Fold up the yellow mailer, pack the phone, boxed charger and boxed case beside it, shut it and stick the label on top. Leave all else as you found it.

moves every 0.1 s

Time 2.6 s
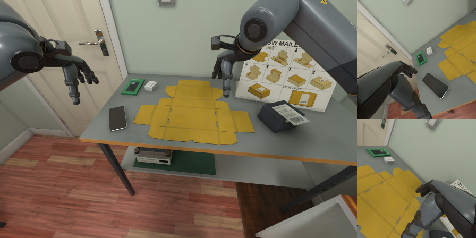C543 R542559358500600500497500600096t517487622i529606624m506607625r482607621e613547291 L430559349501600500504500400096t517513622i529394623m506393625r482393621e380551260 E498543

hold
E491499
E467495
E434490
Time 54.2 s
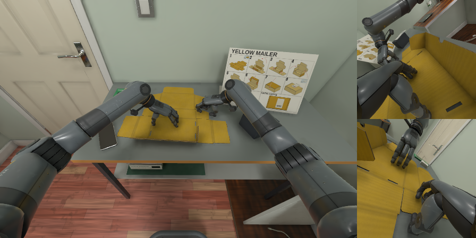C546 R544637390487599505409486540024t518519607i526574609m506544575r487540567e587590295 L488633370504600502400504502096t518510622i529394623m506401625r482393621e418584297 E500547

Lm500503502
L501519496
R501502502 Lt499497501m500499502
Lm500497502
L500520496t498496501m500495502
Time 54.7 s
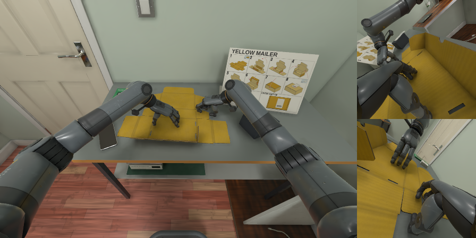C546 R545637390487599505409486540024t518519608i526574609m506544575r487540567e587590295 L489633370504600503400504503096t519512621i529394623m506404624r482393621e419584297 E500547

Lm500493502
R500501502500500500500 L499521497m500491502
R497502503501500501500 Lm500489502
R495503503501500502500 Lt497496501m500487502
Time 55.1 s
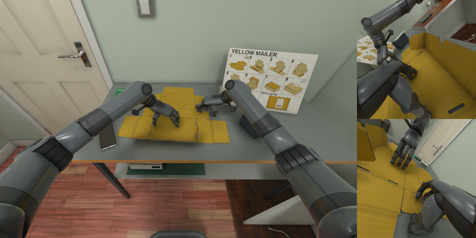C546 R544637391487599506409485540024t518518608i526574609m506544575r487540567e587590295 L489633370504600503400504503096t519512622i529394623m506403624r482393621e419584298 E500547

R494503503500500502500 Lm500486501
R493504503500500502500t500501499 L500521496m500483501
R495504503 Lt497496500m500481500
R497504503500499503500 Lm500479500
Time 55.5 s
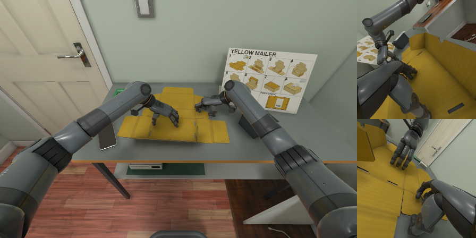C546 R543637391485599507410483540026t517517608i526574609m506544575r487540567e586591295 L488633370504600503400504502096t517511622i529394623m506403625r482393621e418584297 E500547

R498503503502500507500t501503499 Lm500477499
R497502503504500512500 L502522497t498497501m500477498
R497501502505500514500t501504498 Lm500481497
R497500503505500514500 Lt501495501m500491497
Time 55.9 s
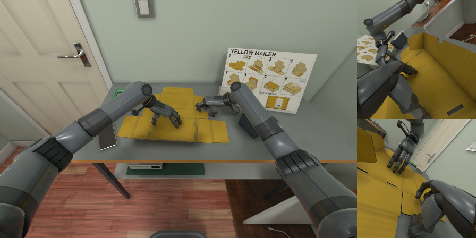C546 R542636391471595513413469538026t517517608i526574609m506544575r487540567e587594292 L488633369502600502400502503096t515514621i529394624m506379623r482393621e418584298 E500547

R496499503505500513500 Lm500498500
R495498502505500513500t501504499 L498520500m500502501
R494497502504500513500t501505499 L498520499t501494501m500505501
R493496503504499512500 Lm500508502
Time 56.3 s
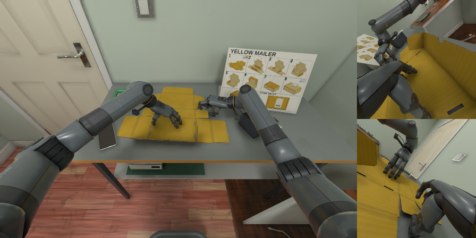C546 R542633391455587520420451535025t516517607i526574609m506544575r487540567e587597289 L488634369501600502400501503096t516513621i529393623m506377622r482393621e418584298 E500547

R493494503503499510500t502505499 Lt501494502m500510503
R492492502502500508500 L498520499t501494502m500512504
R492492502502500506500t503505500 Li500501500m500514504
R492494502 Lt501493502m500516504
